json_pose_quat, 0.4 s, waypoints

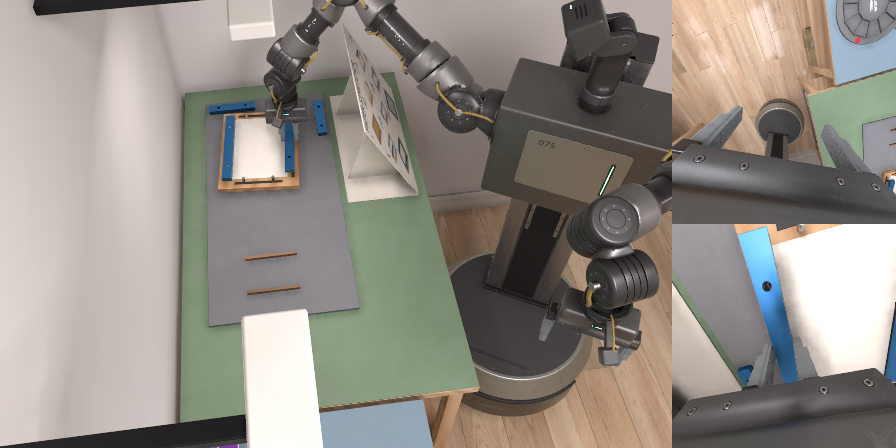R 61 -725 847, 0 1 -100, 44 -90 -1, 25. L 581 88 1161, 0 0 -100, 0 -100 0, 110. Base. Camera 1184 -72 2166, -54 -25 -80, -39 92 -2
{"right": {"position": [0.061, -0.725, 0.847], "rotation": [0.003, -0.975, -0.223, 0.002], "gripper": 0.025}, "left": {"position": [0.581, 0.088, 1.161], "rotation": [0.000, 1.000, 0.000, 0.000], "gripper": 0.110}, "base": [0.000, 0.000, 0.000]}

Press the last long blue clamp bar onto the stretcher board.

{"right": {"position": [0.064, -0.725, 0.843], "rotation": [-0.001, -0.975, -0.223, -0.003], "gripper": 0.000}}
